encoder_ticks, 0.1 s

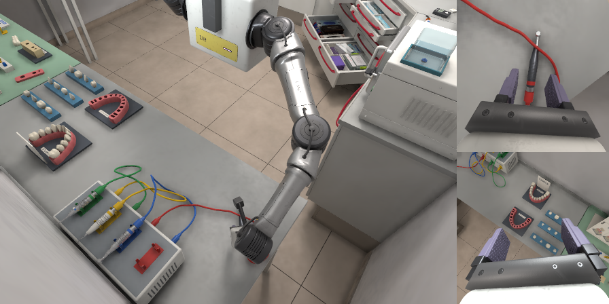R joints 55 117 -33 112 -44 63 -43, 348 -501 1294, 63 41 -66, 67 -72 19, 94. L joints 69 51 -87 50 -69 96 -137, 524 479 856, -38 -39 -84, -72 69 1, 50. Torso joints 337. Base. Camera 828 646 1688, -49 -38 -79, -63 78 1
2671,3378,1675,3318,1552,2767,1553,94,2834,2633,1063,2620,1259,3140,484,50,337,0,0,2048

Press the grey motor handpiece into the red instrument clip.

2670,3377,1677,3318,1551,2767,1554,94,2810,2634,1060,2634,1264,3108,489,34,336,0,0,2048
